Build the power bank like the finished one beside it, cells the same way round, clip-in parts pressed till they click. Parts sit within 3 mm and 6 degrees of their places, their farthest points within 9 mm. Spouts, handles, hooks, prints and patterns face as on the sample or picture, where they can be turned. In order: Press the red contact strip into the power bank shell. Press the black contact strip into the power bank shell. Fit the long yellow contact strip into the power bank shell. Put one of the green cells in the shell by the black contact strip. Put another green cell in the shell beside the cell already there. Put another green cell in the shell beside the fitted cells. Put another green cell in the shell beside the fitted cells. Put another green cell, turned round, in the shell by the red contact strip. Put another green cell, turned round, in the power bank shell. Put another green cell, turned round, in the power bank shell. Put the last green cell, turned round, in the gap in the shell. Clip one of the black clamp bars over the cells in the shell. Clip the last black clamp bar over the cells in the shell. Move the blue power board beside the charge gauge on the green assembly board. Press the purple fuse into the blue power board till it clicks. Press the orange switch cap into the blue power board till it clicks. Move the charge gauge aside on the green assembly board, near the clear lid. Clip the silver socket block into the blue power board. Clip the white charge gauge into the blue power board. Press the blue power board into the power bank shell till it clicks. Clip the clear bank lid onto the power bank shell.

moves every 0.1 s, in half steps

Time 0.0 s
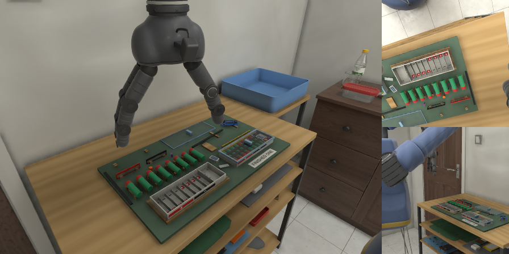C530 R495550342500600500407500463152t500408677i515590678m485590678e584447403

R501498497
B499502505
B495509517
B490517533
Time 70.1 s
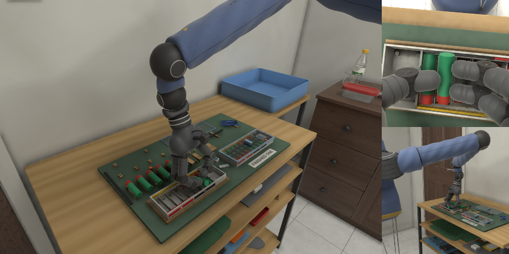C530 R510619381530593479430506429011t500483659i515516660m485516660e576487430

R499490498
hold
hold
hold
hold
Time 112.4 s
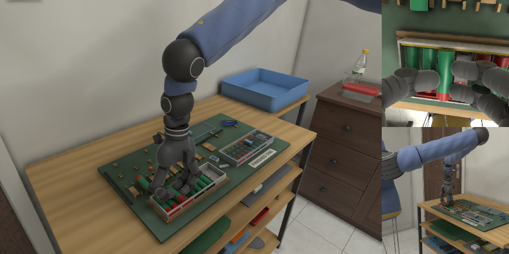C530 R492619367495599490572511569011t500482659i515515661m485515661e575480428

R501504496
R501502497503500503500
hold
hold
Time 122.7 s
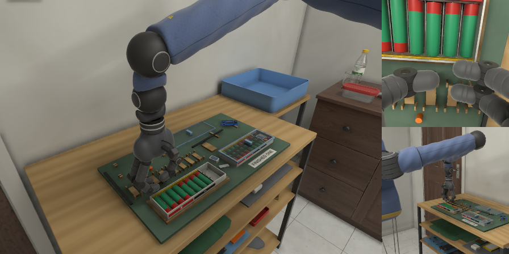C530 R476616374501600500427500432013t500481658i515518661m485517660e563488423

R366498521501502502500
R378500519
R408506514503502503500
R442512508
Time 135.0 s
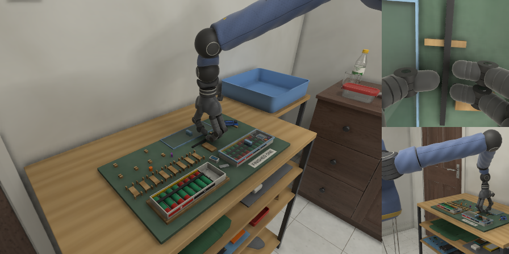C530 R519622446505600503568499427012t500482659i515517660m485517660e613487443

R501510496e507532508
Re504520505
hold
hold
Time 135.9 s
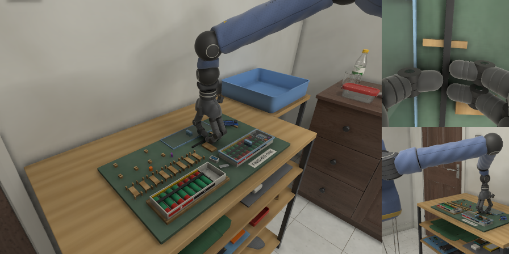C530 R519624446504600503568499427004t500486659i515513660m485512660e613491444

Rt500504500i500495500m500495500
Rt500498500i500495500m500499500
Rt500501498i500499499m500498498
Rt500503497i500499498m500497497
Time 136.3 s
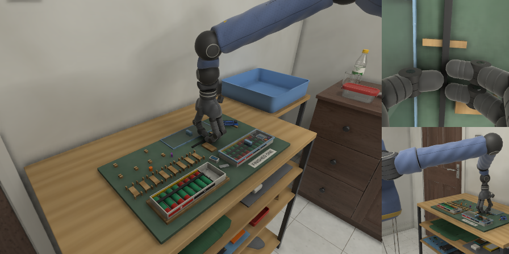C530 R520624446504600503568499427001t500486659i515510661m485511661e614491444

Rm500498498
R499498498i500499499m500497499
Rt500504498i500498499
hold
Rt500505498i500497499m500496499
hold
R501494497
R501488497t500506497i500496498m500495498
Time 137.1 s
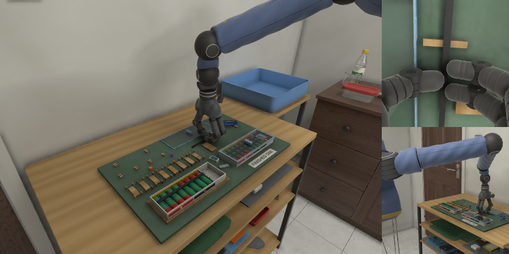C530 R519624446504600503569499427001t500487659i515511660m485511660e613491444

R498474494
R496462487
R488458455
R481464420501500502500
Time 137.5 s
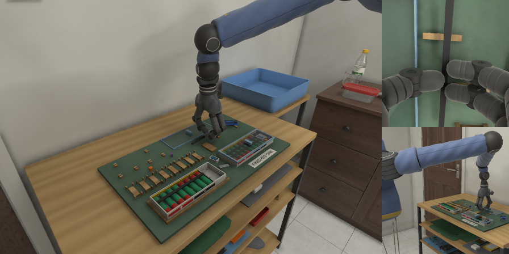C530 R519618443504600503568499427001t500487659i515511660m485510660e614487443

R472476391e470490492
R472488383e457494490
R470494377498500501500e451502490
R470498377499500503500e448506489
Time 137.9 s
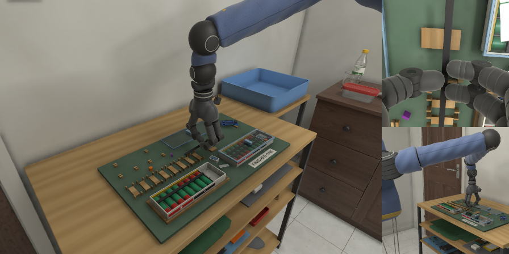C530 R513615419503600504568500427001t500487659i515511660m485510660e606485441

R470498377e446504488
R470498377499500503500e441506485
R470498377e436508482
R470496377499500503500e433508479
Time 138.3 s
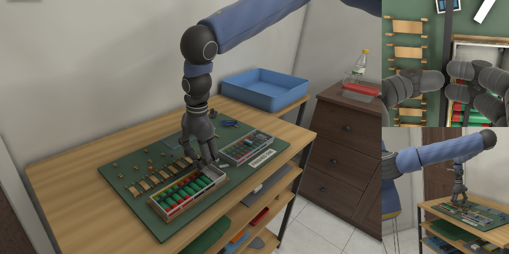C530 R507615394501600504568502427001t500487659i515511660m485510660e593485437

R472496383e432504475
R476498396e435504474
R482504422498500501500e452508481
R488504449
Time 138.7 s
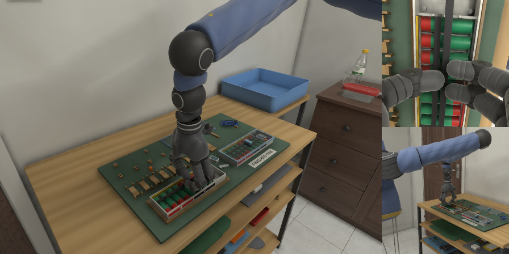C530 R502615375501600504568502427001t500487659i515511660m485510660e579486431

R494502475
R499500490
hold
hold
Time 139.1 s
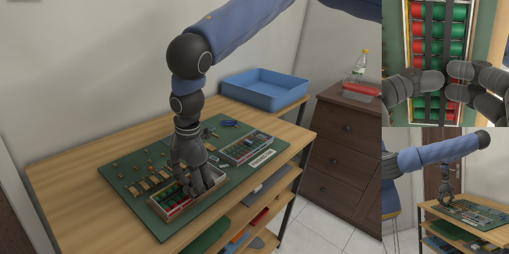C530 R501616370500600503568502427001t500487659i515511660m485510660e577486431

R497508499
R493518498
R492514496499500503500
R494504494
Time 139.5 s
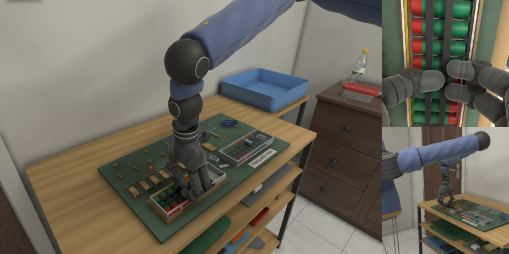C530 R500619370500600503568502427001t500487659i515511660m485510660e576489431

R499500496499500503500
R501500497499500503500
R501500497499500503500
hold
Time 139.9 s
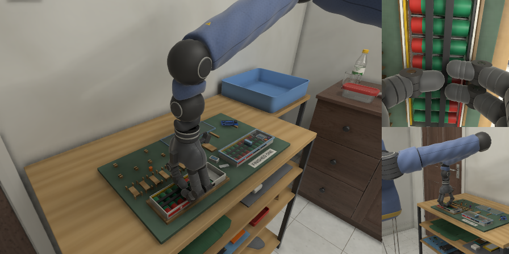C530 R500619370498600501568502427001t500487659i515511660m485510660e577490432

hold
Rt500505497i500497499m500496498
R499496498t500502499i500499499m500498499
R499492498t500499500i500501500m500501500
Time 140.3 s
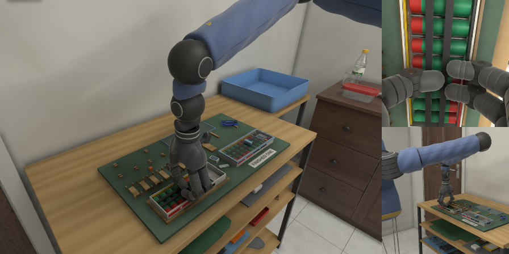C530 R500619370498600501568502427001t500487659i515511660m485510660e578490432

R499490498t500498500i500502500m500502500
R495490504503500501500t500496500i500504500m500504500
R490492509506500505500t500490500i500510500m500510500
R487494512508500506500t500491500i500510500m500511500
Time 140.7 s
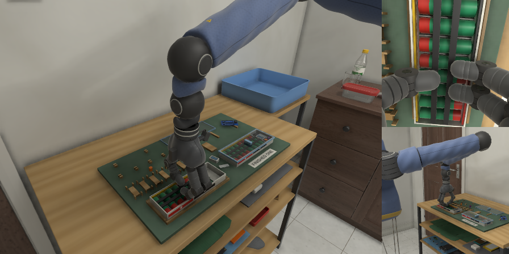C530 R498618372496600503568505427014t500480659i515517660m485517660e578488432

R487498510508500506500m500508500
R490500507
R496504501
R499504498
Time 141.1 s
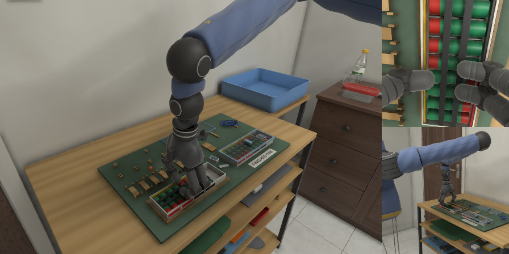C530 R497618374494600506568508427023t500476659i515522660m485522660e577488431

R501506497
R501506497
R499510498
R499514498
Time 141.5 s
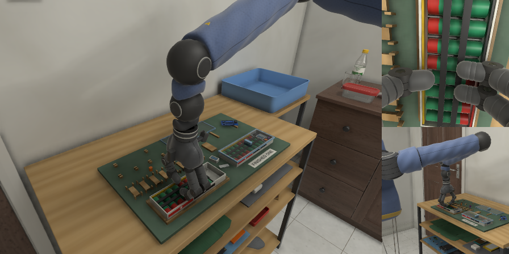C530 R497619373494600506568508427023t500476659i515521659m485522659e577489431

R499516498i500502502
R499520498m500502502
R498524501m500503503
R498528501i500504505e494514500
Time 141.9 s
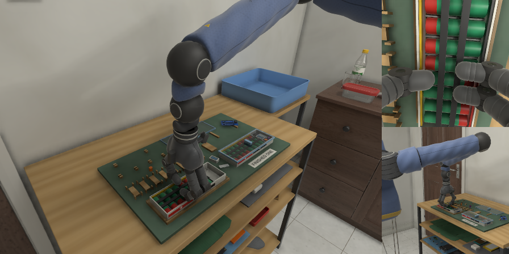C530 R497620373494600505568508427022t500476659i515520656m485520656e577490432

R498530501m500504506
Ri500505508m500505507
Ri500506509m500506508
Ri500507509
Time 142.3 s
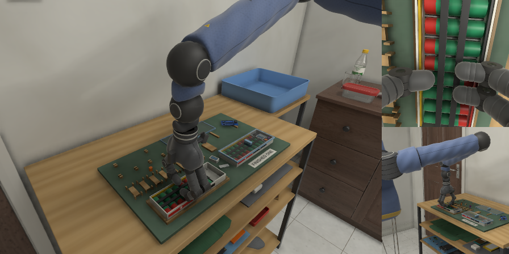C530 R497620373495600505568507427021t500476659i515520656m485520656e576490431

Ri500508509m500507509
Rt500505500i500503507m500502507
R498522501i500500505m500499505
R498514501i500499504m500499504
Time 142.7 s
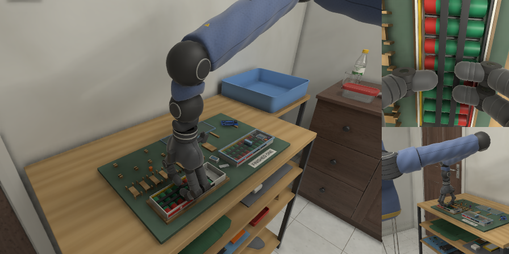C530 R497620373495600505568507427016t500480659i515519657m485519657e576489431

R497506503i500499503m500498503
R497498503t500500499i500502502m500502502
R498492501t500502498i500499501m500499501
R499486498t500505497i500497499m500497499
